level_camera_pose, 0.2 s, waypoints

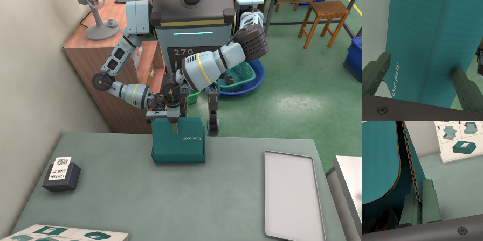R -200 822 562, -6 0 -100, -100 2 6, 3. L -90 744 555, -1 99 -14, 5 14 99, 84. Base. Camera 1280, -7 79 61, 100 9 0
R450705390494500400400502506003 L477686389499599486505514599084 B500500500

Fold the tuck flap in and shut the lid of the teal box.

R450705390494500400400502506005 L477689387499599484505517598072
